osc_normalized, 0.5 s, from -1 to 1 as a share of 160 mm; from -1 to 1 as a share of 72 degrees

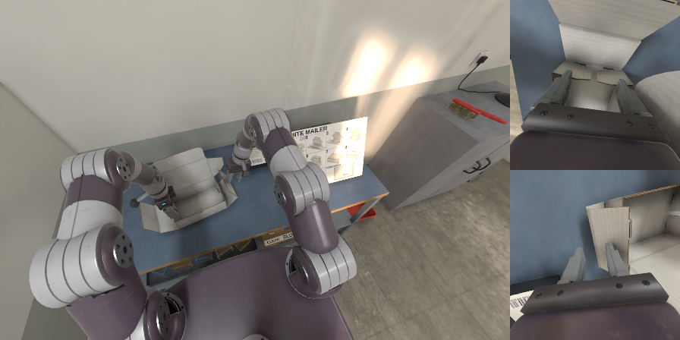R 516 -84 101, -5 31 -95, -14 94 32, 39. L 473 200 85, 0 0 -100, 99 15 0, 81. Base. Head -18 53. Camera 10 -24 835, 57 -18 -80, -31 -95 0

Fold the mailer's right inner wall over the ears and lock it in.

[-0.047, 0.318, -0.100, 0.110, 0.015, -0.004, -0.27, 0.000, 0.000, 0.000, 0.000, 0.000, 0.000, -0.74, 0.000, 0.000, 0.000, 0.000, 0.000]
